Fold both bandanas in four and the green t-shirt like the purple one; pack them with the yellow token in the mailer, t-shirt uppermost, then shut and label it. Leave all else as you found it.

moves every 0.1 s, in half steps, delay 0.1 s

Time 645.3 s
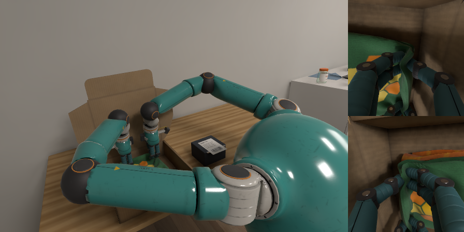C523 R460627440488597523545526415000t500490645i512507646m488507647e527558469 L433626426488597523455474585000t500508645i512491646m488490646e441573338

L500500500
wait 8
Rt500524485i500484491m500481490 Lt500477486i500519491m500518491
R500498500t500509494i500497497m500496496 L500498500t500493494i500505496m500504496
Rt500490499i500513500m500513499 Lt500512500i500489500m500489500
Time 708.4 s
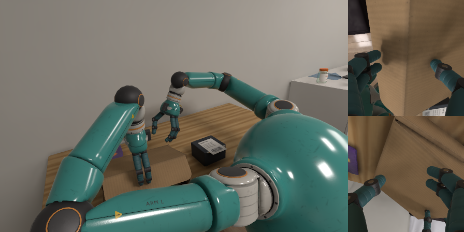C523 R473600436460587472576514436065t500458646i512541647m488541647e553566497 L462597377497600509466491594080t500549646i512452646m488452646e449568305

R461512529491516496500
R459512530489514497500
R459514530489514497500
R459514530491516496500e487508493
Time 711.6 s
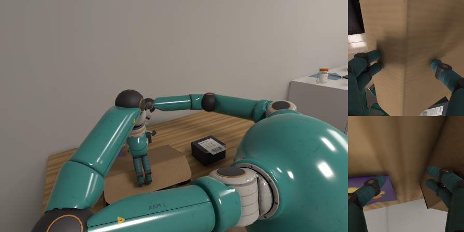C523 R435630453459584465542484411065t500458646i512541647m488541647e532586484 L461599378494599516467483593080t500549646i512452646m488452646e450568302

L497508504509500504500
L498510505509500504500
L498510508510500501500
L496510509510500501500
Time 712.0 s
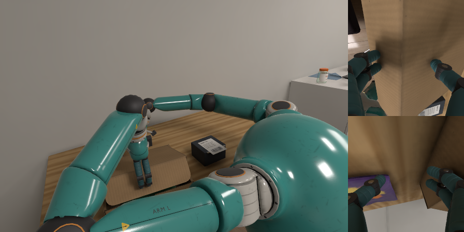C523 R435630453459584465542484411065t500458646i512541647m488541647e532586484 L461601380492597523467476591080t500549646i512451646m488451646e453567297

L497510511508500502500
L497508511506500503500m500501501
L496508509505500502500i500501501m500502501
L496510509505500502500
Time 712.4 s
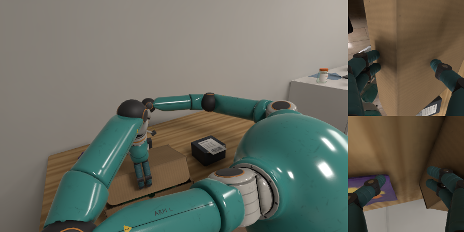C523 R435630453459584465542484411065t500458646i512541647m488541647e532586484 L460602382490596528468471590081t500549646i512451646m488450647e454567295

L498510508i500502501
L497508511m500503500
L497506511503500501500i500503500
L498506508
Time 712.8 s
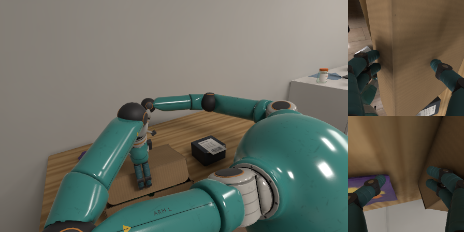C523 R435630453459584465542484411065t500458646i512540647m488540647e532586484 L459604383490595529468469590081t500549646i512450647m488451647e454568295

L497506506
L497506506i500503500m500503500
Rm500501500 L498504505
L497504504
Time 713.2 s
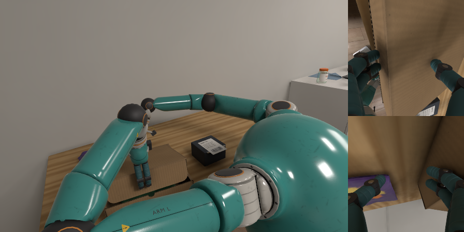C523 R435630453459584465542484411065t500458646i512540647m488540647e532586484 L459605385489595530468468589081t500549646i512451647m488451647e453568296

Li500503500
Ri500502500 L499502503m500503500
hold
Li500503500
hold
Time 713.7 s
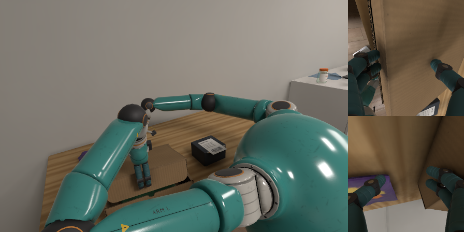C523 R435630453459584465542484411065t500458646i512540647m488540647e532586484 L459605385489595530468468589080t500549646i512452647m488452647e453569296

hold
Ri500503500 L497502504
Rm500502500 L498502505
Rm500502499 L498504505
L499506503503500501500i500503500
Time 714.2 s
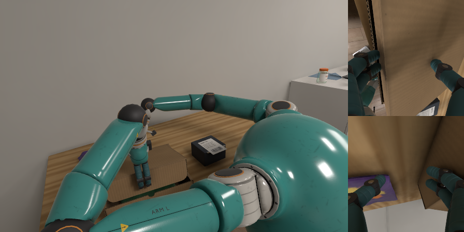C523 R435630453459584465542484411065t500458646i512540647m488540647e532586484 L459606385489595530468468589080t500549646i512452646m488452647e453569297

L500508500m500503499
L500508500
L498510501503500501500
L500510500
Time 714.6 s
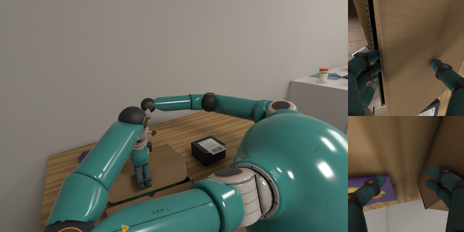C523 R435630453459584465542484411065t500458646i512541647m488540646e532586484 L459607385489595531468468589080t500549646i512452646m488452646e453569296

L500508500503500501500m500503501
L500510500503500501500m500502501
L500510500503500501500
Rm500502501 L500510500503500501500i500503501
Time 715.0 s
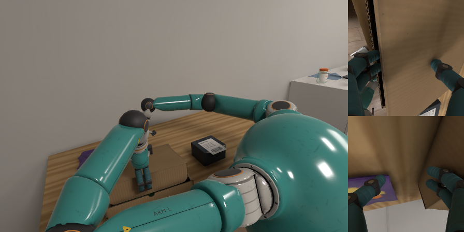C523 R435630453459584465542484411065t500458646i512541647m488540646e532586484 L459609385489594532468466589080t500549646i512452646m488452646e454569294

L500508500503500501500
Rm500502501 L500508500503500501500
Ri500503499m500502500 L500508500
L500508500503500501500
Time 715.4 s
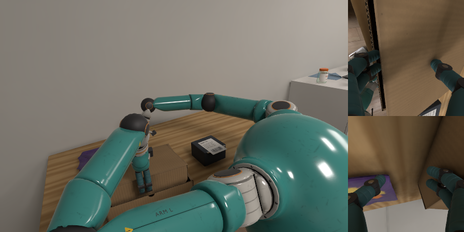C523 R435630453459584465542484411065t500458646i512541647m488541647e532586484 L459611385488594533468465588080t500549646i512452647m488452646e456568293

hold
Li500503500m500502501
L499502503
Ri500504501
hold
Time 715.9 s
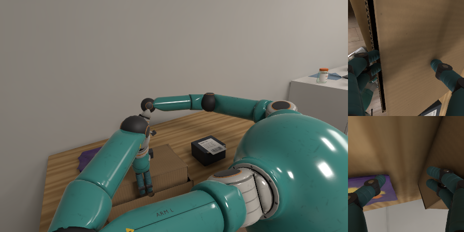C523 R435630453459584465542484411065t500458646i512540646m488541647e532586484 L459612385488593534468464588081t500549646i512452647m488452647e456568292

Lt500505500i500498500m500498500
L500498500497500499500t500514499i500489500m500489500
L501496497492500498500t500512500i500488500m500487500
L503496496489500497500t500507500i500490500m500489500
